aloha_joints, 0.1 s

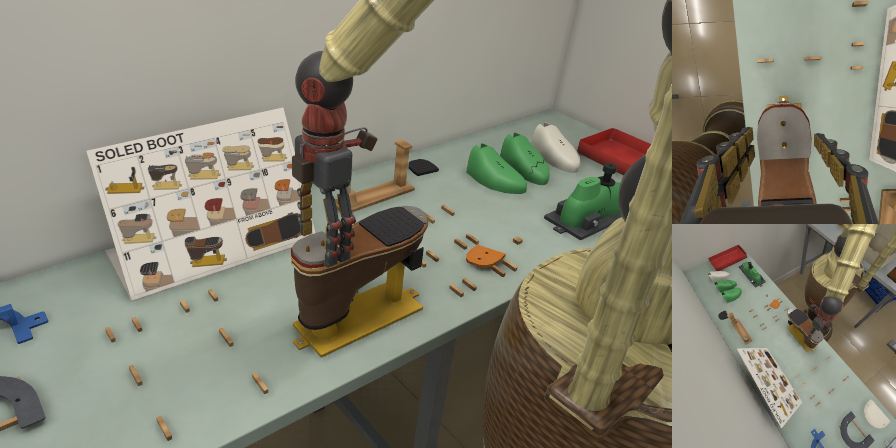R joints -31 5 34 103 0 38 -56, 444 254 220, 0 0 -100, 100 -5 0, 84. Torso joints 295. Base. Camera -251 759 835, 66 -50 -56, -60 -80 2
[-0.546, 0.083, 0.588, 1.800, 0.008, 0.664, -0.983, 0.63, 0.295, 0.000, 0.000, 0.000]

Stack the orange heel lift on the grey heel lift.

[-0.544, 0.074, 0.582, 1.803, 0.008, 0.676, -0.984, 0.63, 0.295, 0.000, 0.000, 0.000]
